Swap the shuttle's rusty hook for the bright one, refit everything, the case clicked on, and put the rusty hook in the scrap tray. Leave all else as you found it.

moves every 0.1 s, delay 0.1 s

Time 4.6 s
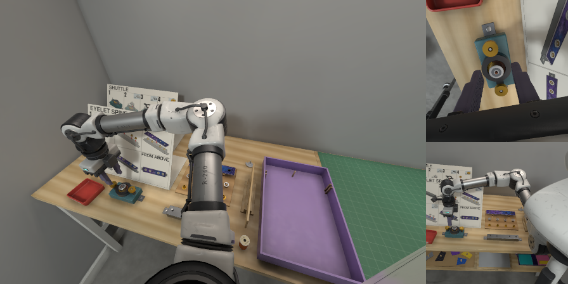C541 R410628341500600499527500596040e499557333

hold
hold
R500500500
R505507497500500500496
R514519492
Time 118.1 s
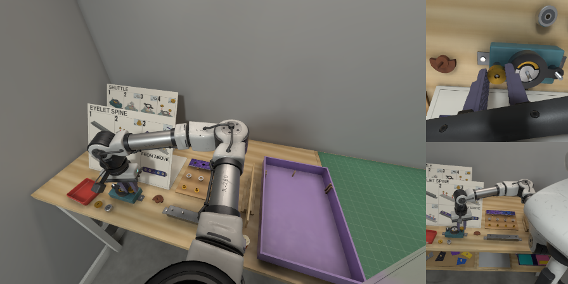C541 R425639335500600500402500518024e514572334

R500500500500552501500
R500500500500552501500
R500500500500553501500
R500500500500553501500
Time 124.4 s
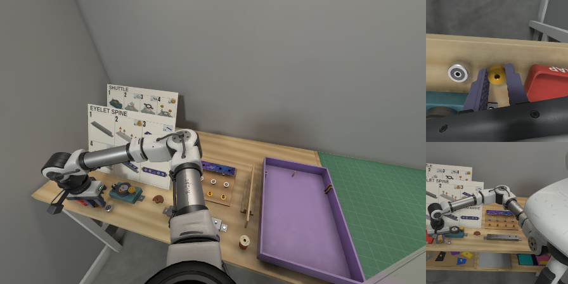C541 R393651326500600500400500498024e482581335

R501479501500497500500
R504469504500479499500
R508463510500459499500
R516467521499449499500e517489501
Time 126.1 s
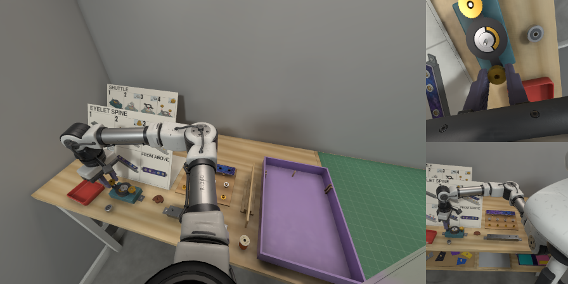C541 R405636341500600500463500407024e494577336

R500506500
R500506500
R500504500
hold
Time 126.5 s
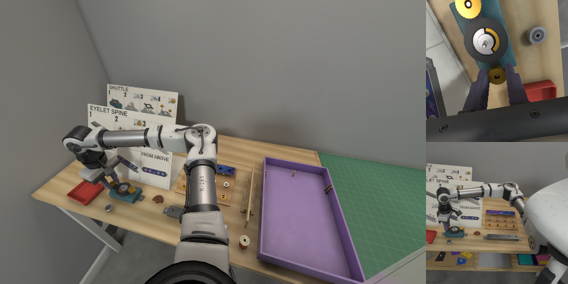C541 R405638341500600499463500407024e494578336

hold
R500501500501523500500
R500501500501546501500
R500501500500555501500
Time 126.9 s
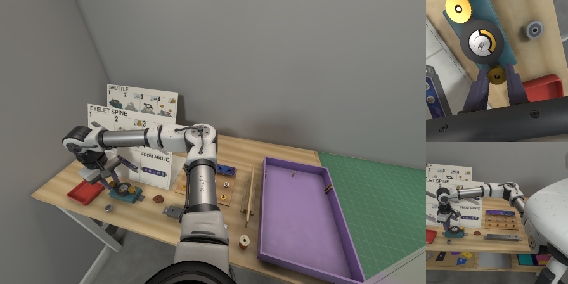C541 R405638341500600500435500424024e494577336

R500501500500556501500
R500501500500556500500
R500501500500556501500e501500500
R500501500500556501500
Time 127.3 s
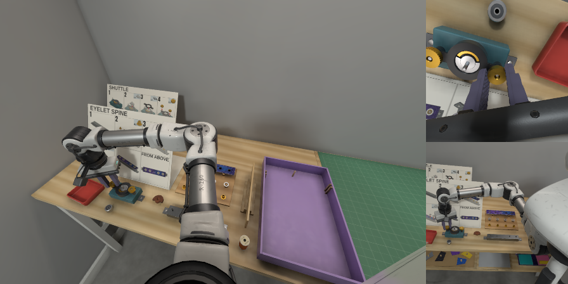C541 R405638341500600500400500497024e494576336

R500501500500557501500
R500501500500557501500
R501501500500556501500
R501501500500556501500
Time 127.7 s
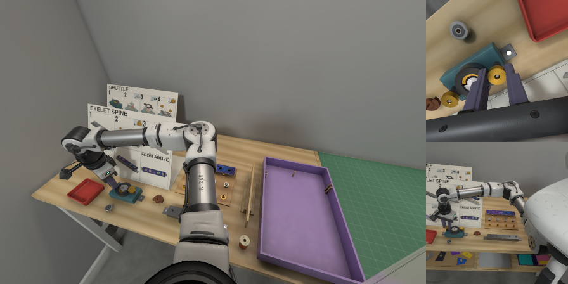C541 R404638341500600500431500573024e493575336

R501501500500556501500
R501501500500556501500e503500500
R501501500500556501500
R501501500500556501500
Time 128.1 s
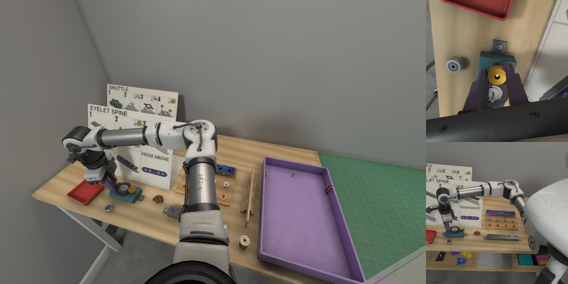C541 R404639341500600500508500600024e494574336

R501501500500556500500
R501501500500556500500
R501501499500556500500
R501501499500556501500
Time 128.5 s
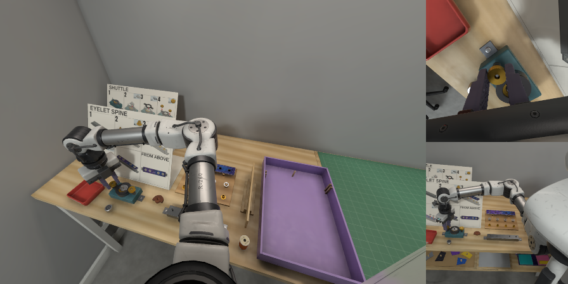C541 R404639341500600500579500561024e494572336

R501501499500556501500e500499500
R501501499499556500500
R500501499499556500500
R500501499500556501500
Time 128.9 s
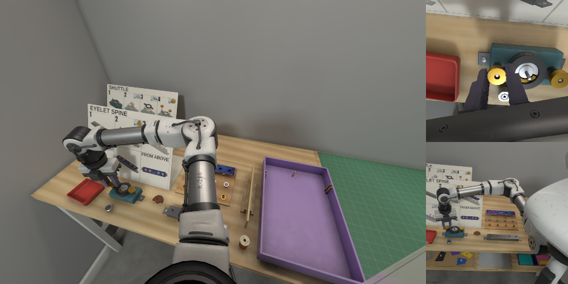C541 R405639341500600500599500483024e493571335

R500501499500557501500
R500500499499557501500
R500501499499552501510
R499500499500533501509
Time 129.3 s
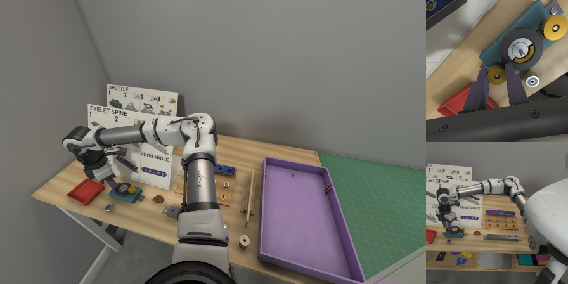C541 R405639341500600500555500416024e493568335

hold
hold
hold
R500500501
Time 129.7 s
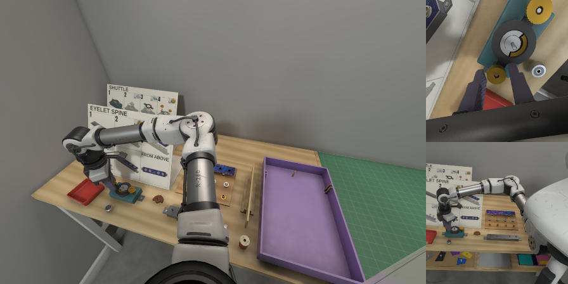C541 R404639341500600500546500411033e493567335

hold
hold
hold
R500500500500478500500
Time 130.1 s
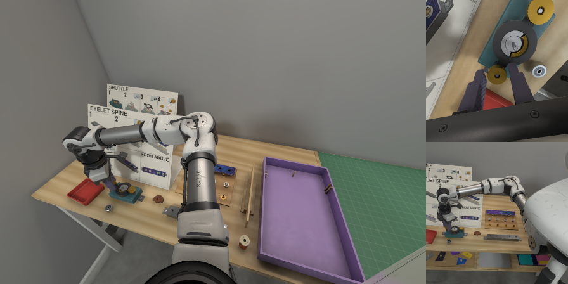C541 R405639341500600500546500411033e493567335

R500500500500457499500
R500500500500448499500
R500500500500447500500
R500500500500447500500
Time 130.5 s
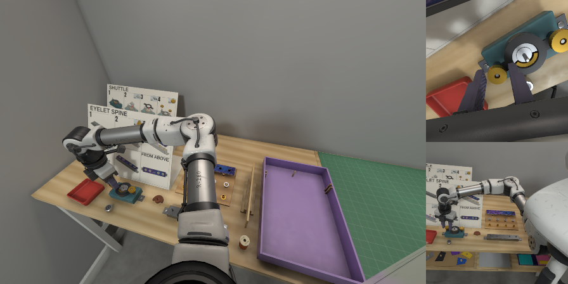C541 R405639341500600500592500462033e493569335

R500500500500448499500e501508501
R500500500501448499500
R500500500500447500500
R500500500500447500500
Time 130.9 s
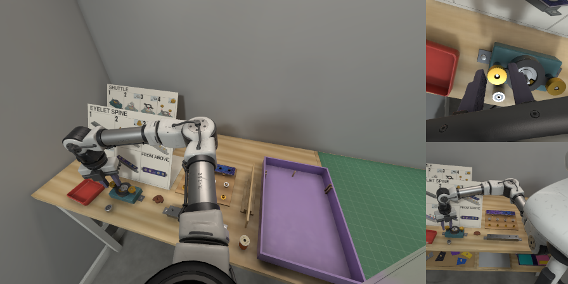C541 R405639341500600500592500538033e494572336

R500500500500447499500
R500500499500447499500
R500500499500448500500
R500500500500448500500
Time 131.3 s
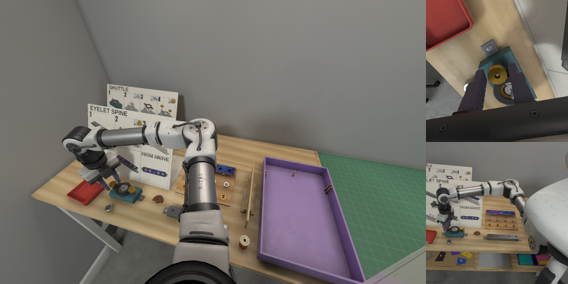C541 R405639341500600500538500592033e494573336

R500500501500447500500
R500500500500447499500
R500500500500447499500
R500500500500447500500
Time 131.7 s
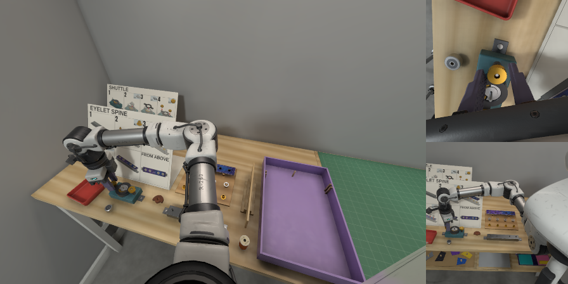C541 R405639341500600500461500592033e494575336

R500500500500448500500
R500500500500448500500
R500500500500447499500
R500500500500447499500
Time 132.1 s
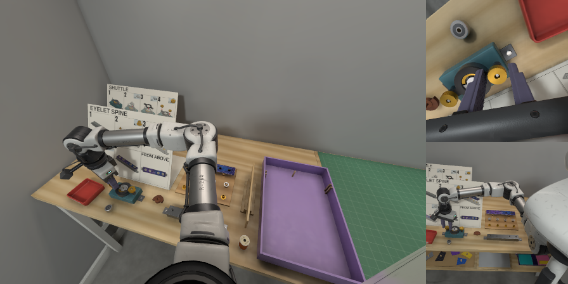C541 R405639341500600500408500538033e494576336

R500500500500447500500e501505500
R500500500500448500500
R500500500500451499500
R500499500500469500500
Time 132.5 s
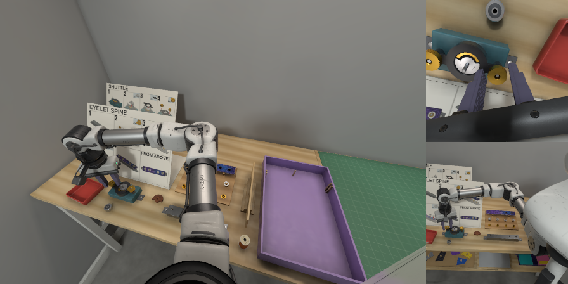C541 R405637341500600500407500464033e494576336

R500500500500489500500
R500500500
R500500500500500500468
R500500500
hold
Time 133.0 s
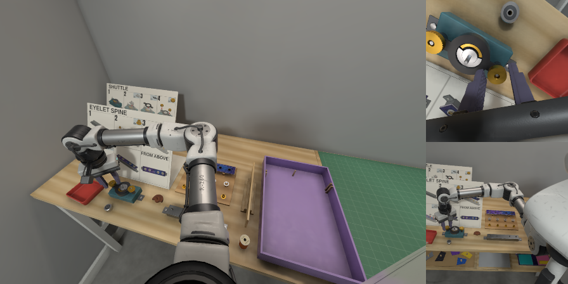C541 R405637341500600500411500454033e494576336

hold
hold
hold
R500500500500504500500
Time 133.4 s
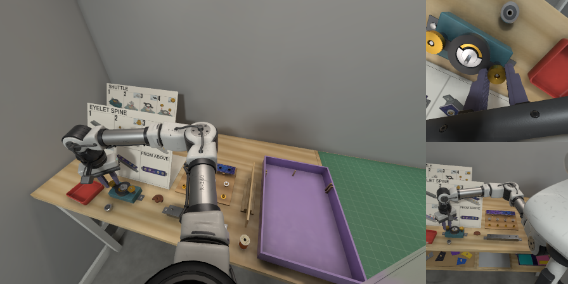C541 R405637341500600500411499454024e494576336

R500500500500522500500
R500500500500541500500
R500500500500550500500
R500500500500552500500e501499500
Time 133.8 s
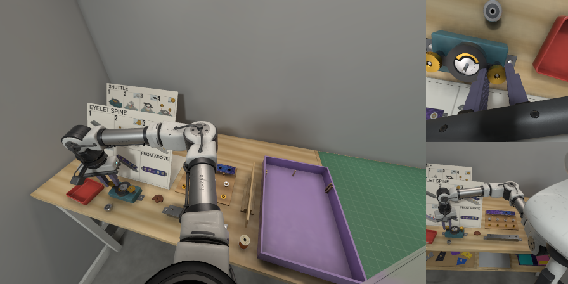C541 R405637341500600500400500503024e494575336

R500500500500553501500
R500500500500553501500
R500500500500553501500
R500500500500553501500
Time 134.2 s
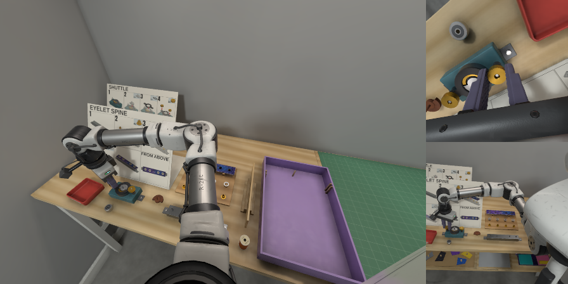C541 R405638341500600500432500573024e494575336

R500500500500553501500e502499500
R500500500501553501500
R500500500501553501500
R500500500500552500500
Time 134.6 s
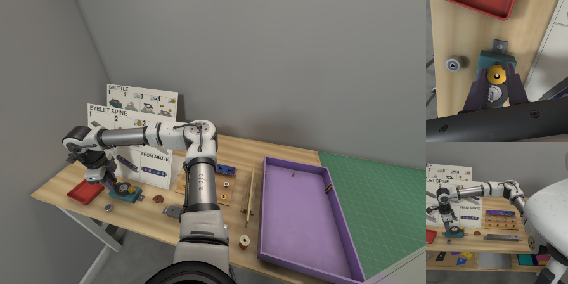C541 R404638341500600500504500600024e494574336

R500500500500552500500
R500500500500553501500
R500500500500553501500e501498500
R500500500500553501500
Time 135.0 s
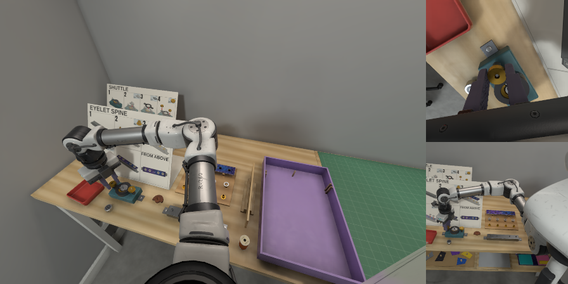C541 R404638341500600500573500568024e494572336

R500500500500553500500
R500500499500553501500
R500500499500553501500
R500500500499552501500
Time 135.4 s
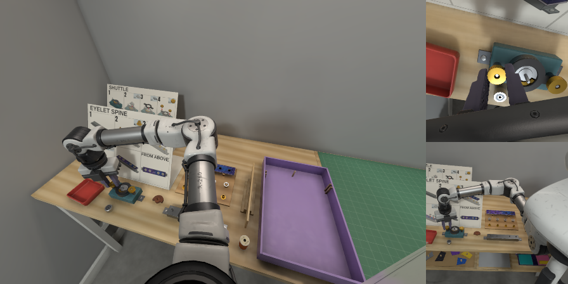C541 R405639341500600501600500496024e493570335

R500500500499552501500e499499500
R500500500500553501500
R500500500500553501500
R500500500500549501510
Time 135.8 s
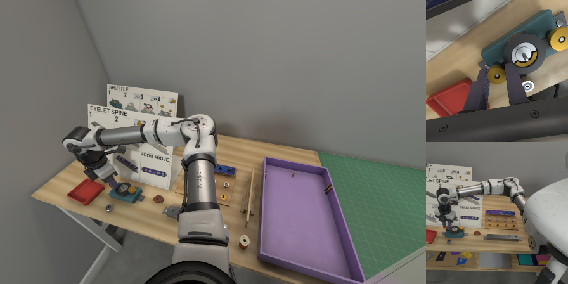C541 R405639341500600500568500427024e493569335

R500500500500531501509
hold
hold
hold
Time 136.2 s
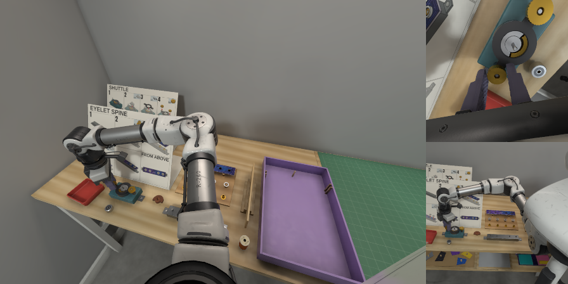C541 R405639341500600500546500411033e493568335

hold
hold
R500500500500501500500
hold
hold
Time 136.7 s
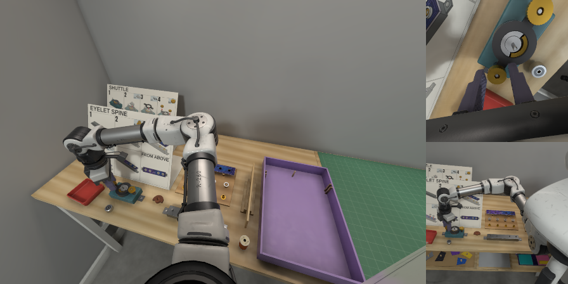C541 R405639341500600500545500411033e493568335

R500500500500478500500
R500500500500456499500
R500500500500448499500
R499500500500447500500
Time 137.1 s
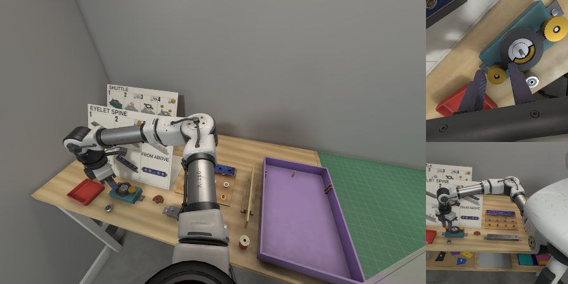C541 R405639341500600500583500444033e493569335

R500500500500447500500
R500500500501447500500
R500500500501447499500
R500500500500448499500e499508501
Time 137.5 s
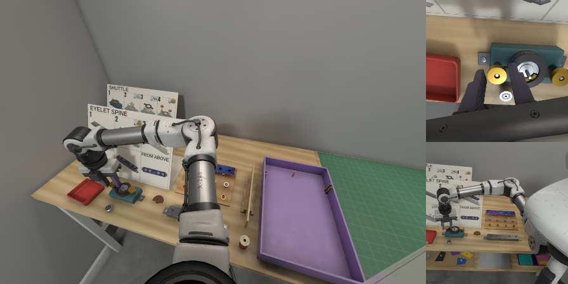C541 R405639341500600500598500520033e494571335

R500500500500448499500
R500500500500447500500
R500500500500447500500
R500500500500447499500
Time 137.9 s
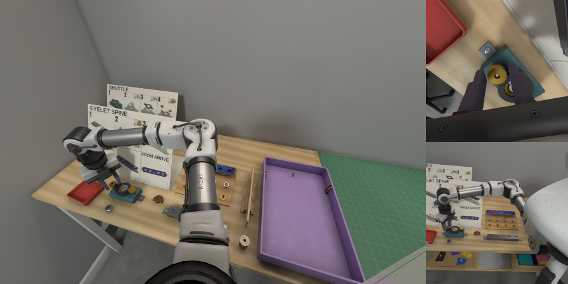C541 R404639341500600500555500583033e494574336

R500500500500447499500
R500500500500448500500
R500500500500448500500
R500500500500447499500
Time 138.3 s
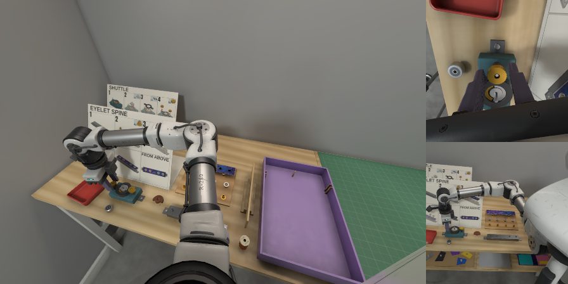C541 R405639341500600500481500598033e494575336

R500500500500447499500
R500500500500447500500
R500500500500448500500
R500500500500448499500
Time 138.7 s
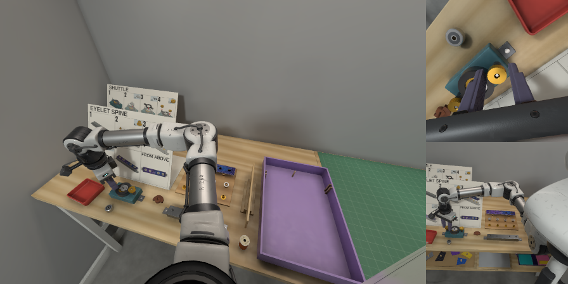C541 R405639341500600500417500556033e494576336

R500500500500447499500
R500500500500447500500e501505500
R500500500500447500500
R500500500500451499500
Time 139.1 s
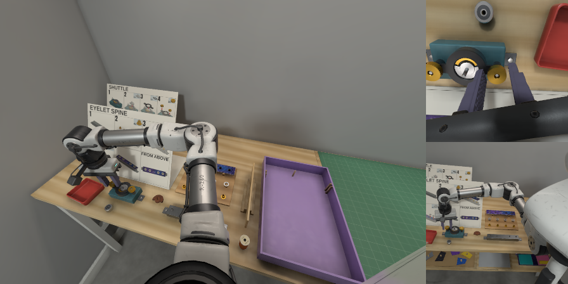C541 R405638341500600500402499480033e494576336

R500499500500469499500
R500500499500489500500
hold
R500500500500500500468
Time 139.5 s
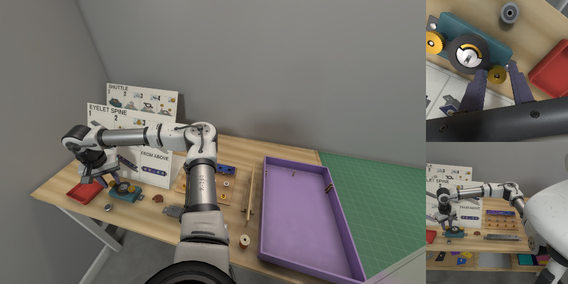C541 R405637341500600500411500454033e494576336

hold
hold
hold
R500500500500504500500
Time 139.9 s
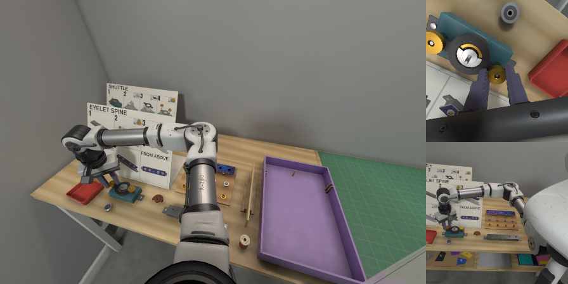C541 R405637341500600500411500454024e494576336

R500501500500522500500
R500501500500542501500
R500501500500551501500
R500500500500552501500e500499500
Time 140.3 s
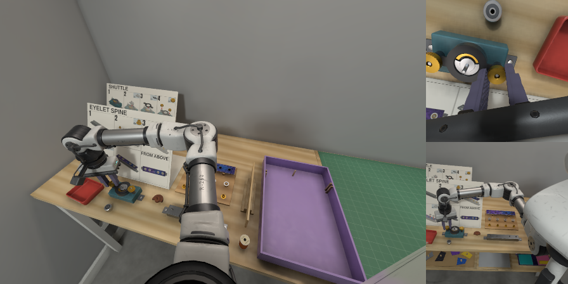C541 R405637341500600500400500504023e494575336

R500500500500553501500
R500500500500553501500
R500500500500553501500
R500500500500552501500e502499500
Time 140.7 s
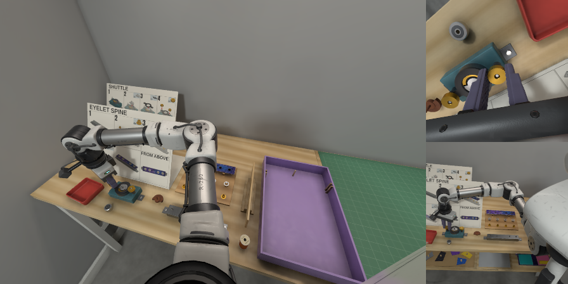C541 R404638341500600500432500573023e494574336

R500500500500552501500
R500500500500553501500
R501500500501553501500
R501500500501553501500
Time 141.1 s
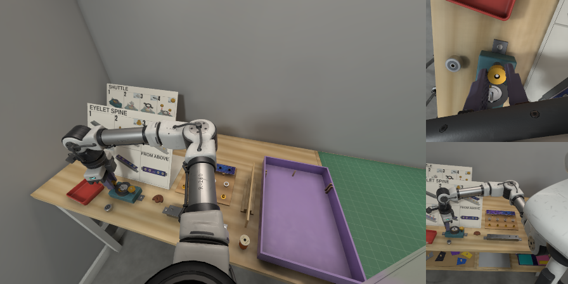C541 R404638341500600500503500600023e494573336

R501500500500553500500e501499500
R500500500500553500500
R500500499500553500500
R500500499500552501500
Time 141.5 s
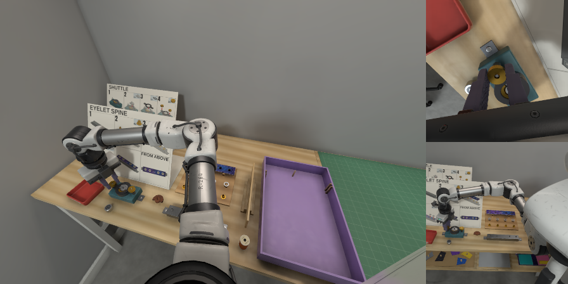C541 R404638341500600500573500568023e493572336

R500500499500552501500
R500500499500553501500
R500500499499553501500
R500500499499553501500e501498500
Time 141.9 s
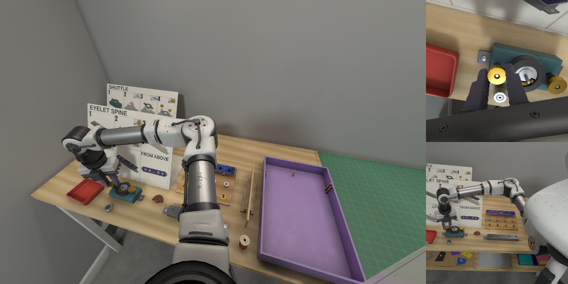C541 R405638341500600500600500496023e493570335

R500500499500553501500
R500500499500552501500
R500500499500552501500
R500500499500549501510
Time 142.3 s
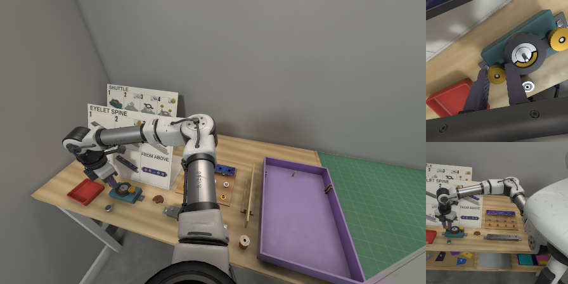C541 R405639341501600500568500427023e493569335

R499500500500531501509
R499500500500512501500
R500500500
hold
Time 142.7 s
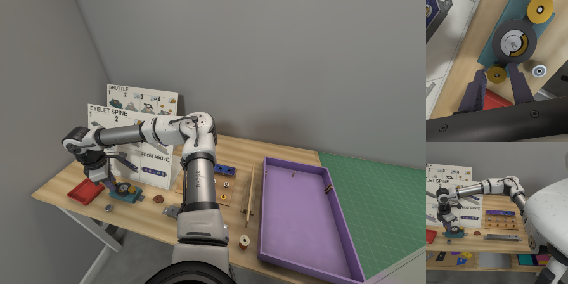C541 R405639341500600500545500411032e493568335

hold
hold
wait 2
R500500500500478500500
R500500500500456500500
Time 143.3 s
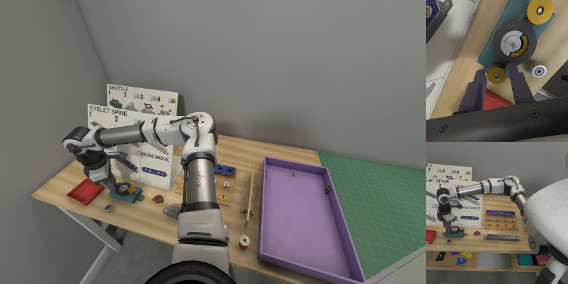C541 R405639341500600500556500417032e493568335

R500500500500448499500e502508501
R500500500500447499500
R500500500500447499500
R500500500500447500500
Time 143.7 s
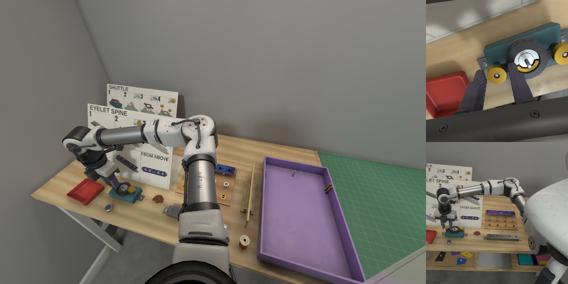C541 R405639341500600500598500481032e493571335

R500500500500448500500
R500500500500448499500
R500500500501447499500
R500500500500447500500
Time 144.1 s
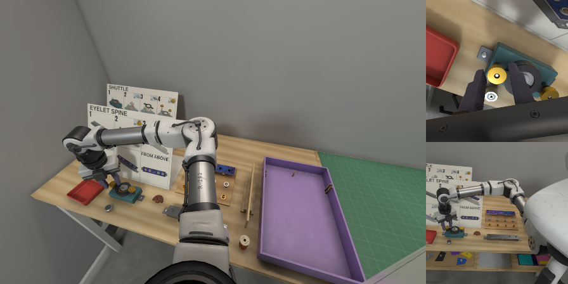C541 R405639341500600500583500556032e493572336

R500500500500447500500
R500501500500447500500
R500500500500447499500
R500500500500448499500
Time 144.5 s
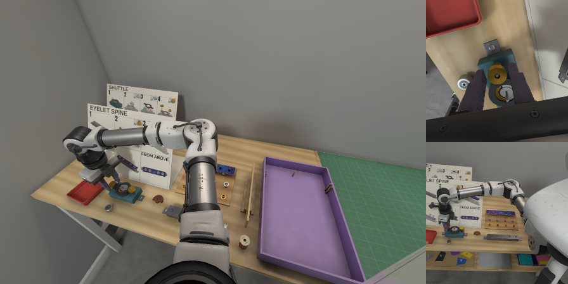C541 R405639341500600500519500598032e494574336

R500500500500448500500
R500500500500447500500
R500500500500447499500
R500500500500447499500
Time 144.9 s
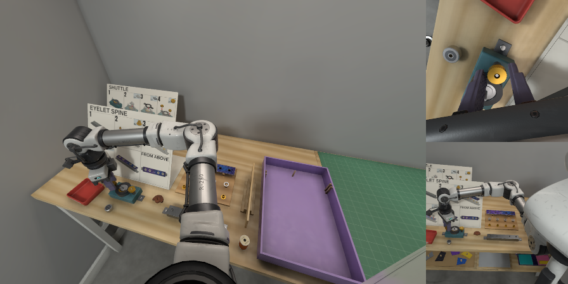C541 R405639341500600500444500583032e494575336

R500500500500448500500
R500500500500448500500
R500500500500447500500e501507501
R500500500500447499500
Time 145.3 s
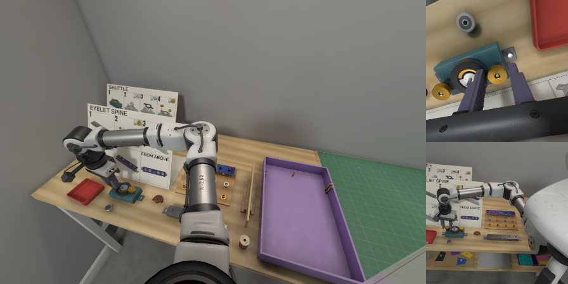C541 R405639341500600500402500519032e494578336

R500501500500447499500
R500501500500451500500
R500500500500469500500
hold
